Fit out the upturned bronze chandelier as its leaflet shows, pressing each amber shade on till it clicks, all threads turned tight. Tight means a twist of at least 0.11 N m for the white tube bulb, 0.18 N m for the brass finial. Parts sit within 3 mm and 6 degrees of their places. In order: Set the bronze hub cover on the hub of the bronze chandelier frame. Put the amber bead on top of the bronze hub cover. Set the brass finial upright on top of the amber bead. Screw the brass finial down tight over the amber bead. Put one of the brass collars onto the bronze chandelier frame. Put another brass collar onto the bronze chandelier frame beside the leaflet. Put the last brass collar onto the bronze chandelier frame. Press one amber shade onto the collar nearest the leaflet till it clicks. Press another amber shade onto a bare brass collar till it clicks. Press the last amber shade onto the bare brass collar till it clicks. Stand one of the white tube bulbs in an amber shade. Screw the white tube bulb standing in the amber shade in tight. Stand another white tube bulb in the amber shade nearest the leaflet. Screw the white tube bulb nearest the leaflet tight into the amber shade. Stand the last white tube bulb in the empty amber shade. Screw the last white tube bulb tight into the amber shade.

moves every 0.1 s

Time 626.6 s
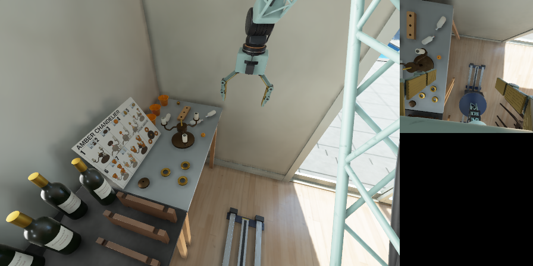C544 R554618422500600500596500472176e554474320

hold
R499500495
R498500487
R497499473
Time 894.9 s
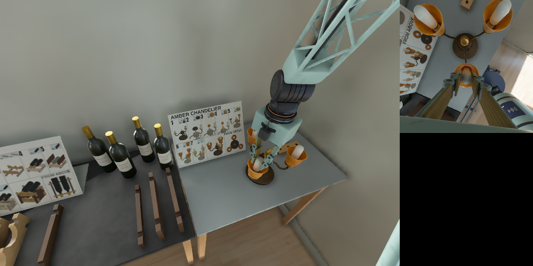C544 R562642350500600500554500416030e558456290

R500500500500542500500
R500500500500542500500
R500500500500541500500
R500500500500541500500
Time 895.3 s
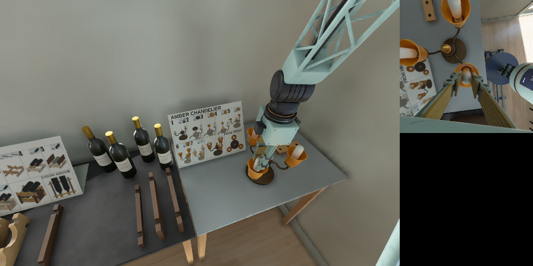C544 R562642350500600500496500400030e558456290

R500500500500541500500
R500500500500541500500
R500500500500541500500
R500500500500542500500
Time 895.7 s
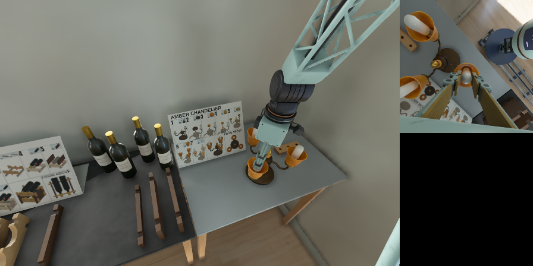C544 R562642350500600500441500419031e558456290

R500500500500542500500
R500500500500543500500
R500500500500543500500
R500500500500538500500
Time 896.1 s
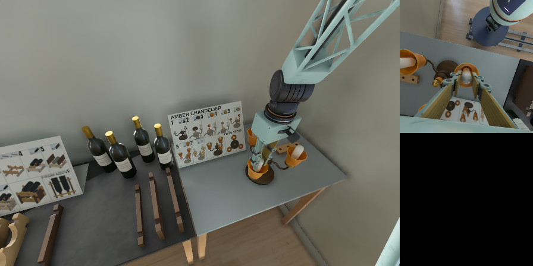C544 R562642350500600500406500467031e558456290

R500500500500523500500
R500500500500509500500
hold
hold
R500500500500501500512
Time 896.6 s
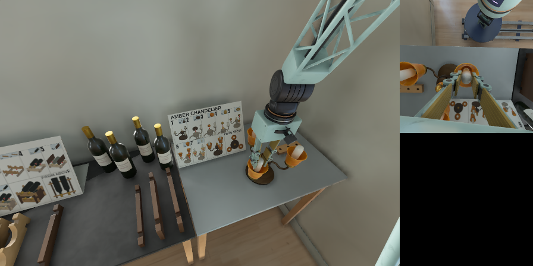C544 R562642350500600500402500479030e558456290

hold
hold
hold
hold
hold
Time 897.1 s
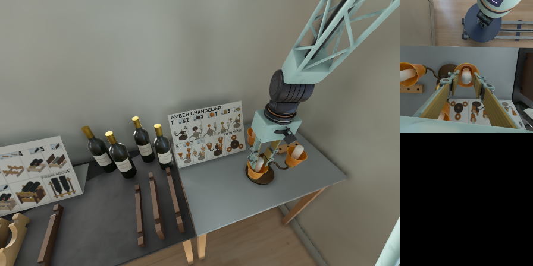C544 R562642350500600500402500480043e558456290

R500491500
R500482500
R500475499
R500473500
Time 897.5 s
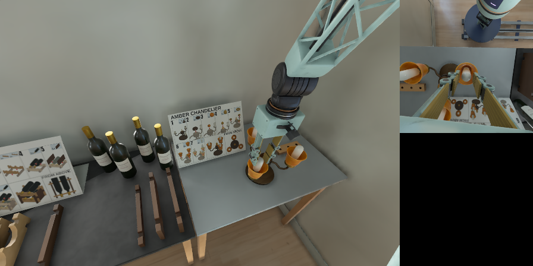C544 R562636350500600500402500480043e558454284

R500472499500497500500
R500471497500492500540
R499466492500487500540
R498461485499485500540
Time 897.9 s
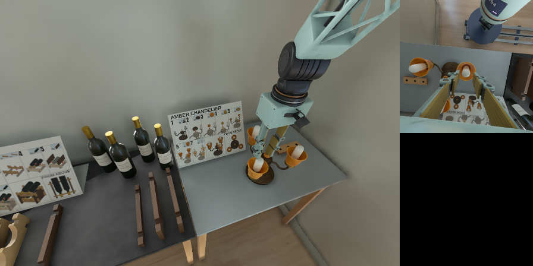C544 R562623348500600501405501470047e557449270

R497463475499483500540
R497471470499482500540
R498478469499482501500
R499484474499483501500
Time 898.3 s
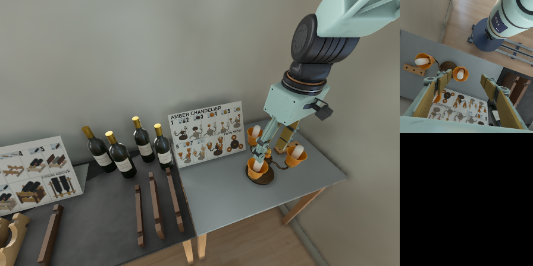C544 R561609337500600502415501447100e556444250

R500492485498486500500
R500497492498490500500
R500500498498495500500
R500500499499498500500
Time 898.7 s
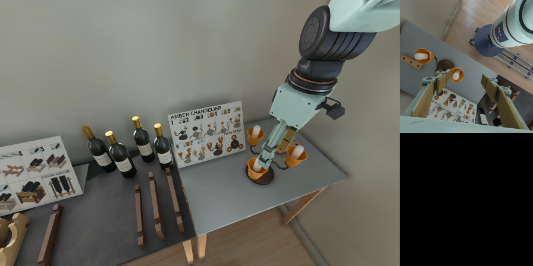C544 R561607332500600501425500434100e555443245

hold
R500500500
hold
hold
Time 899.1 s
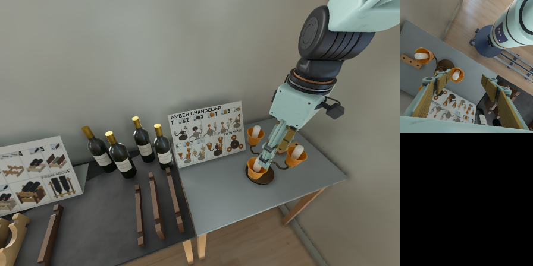C544 R561607332500600500425500434100e555443245

hold
hold
hold
hold
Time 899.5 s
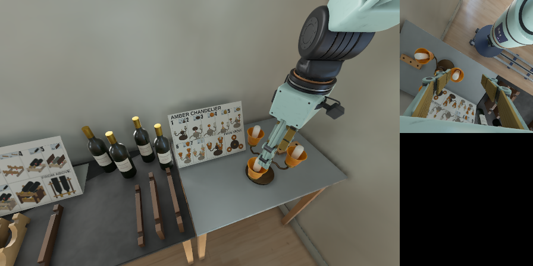C544 R561607333500600500425500434100e555443245

done
